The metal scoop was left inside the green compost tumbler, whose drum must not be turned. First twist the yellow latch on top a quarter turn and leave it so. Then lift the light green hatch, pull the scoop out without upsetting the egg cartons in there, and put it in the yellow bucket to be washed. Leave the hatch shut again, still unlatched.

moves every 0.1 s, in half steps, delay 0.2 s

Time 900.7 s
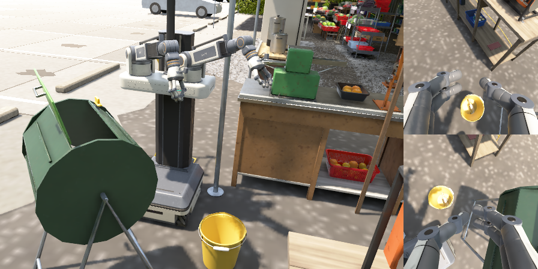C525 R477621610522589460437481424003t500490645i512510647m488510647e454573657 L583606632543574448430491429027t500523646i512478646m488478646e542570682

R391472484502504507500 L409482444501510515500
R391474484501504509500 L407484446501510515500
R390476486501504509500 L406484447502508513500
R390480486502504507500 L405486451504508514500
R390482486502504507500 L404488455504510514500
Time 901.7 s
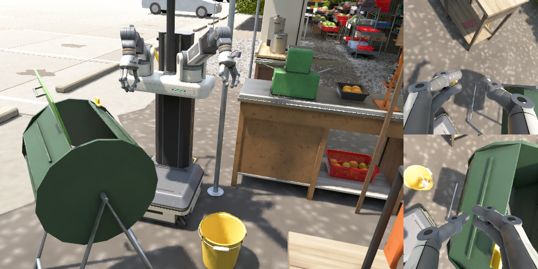C525 R421610602507592461435475428004t500489645i512510647m488510647e415563649 L535600604517584448425477438027t500523646i512478646m488478646e518560658

R390496486501504509500 L399496468503508516500
R390496486501504509500 L399496468503508516500
R390496486501506509500 L398498470502508513500
R390498486501506509500 L395500473502508513500
R393512485501504509500 L394500475504508514500
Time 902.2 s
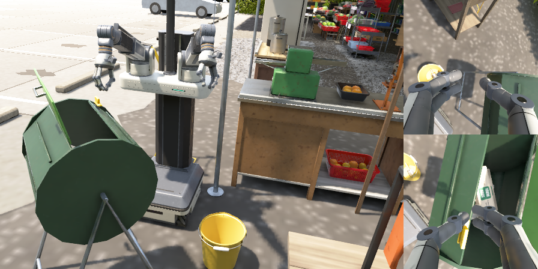C525 R392609598499593463435471430004t500489645i512510647m488510647e395561644 L509600595503586449424469443027t500523646i512478646m488478646e504557649

R398528487504504508500 L397500478504510514500
R414556491506502506500 L401502480502510513500
R436578494508502507500 L408502484502508513500
R458596498509500505500 L418502486502506511500
R475602499509500505500 L426502488500506511500
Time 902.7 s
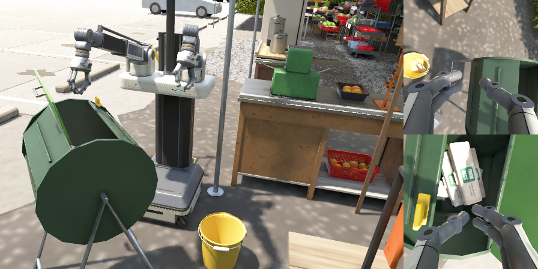C525 R366615594492594466434469431004t500489645i512510647m488510647e377566638 L482601588490587452424462447027t500523646i512478646m488478646e489557641

R481606500509500503500 L435502492501506509500
R485606501509500503500 L447502494501504509500
R482604502509500505500 L469500497
R478598501506500506500 L489498500
R473586499505500510500
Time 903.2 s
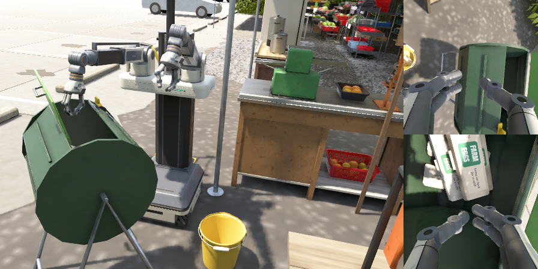C525 R358642594488596474435473429004t500489645i512510647m488510647e372587633 L463602585480587454425457450027t500523646i512478646m488478646e478558637

R467574497504500514500
R463560495501500515500
R463550495499500515500
R467540497499500515500
R473532497500500513500
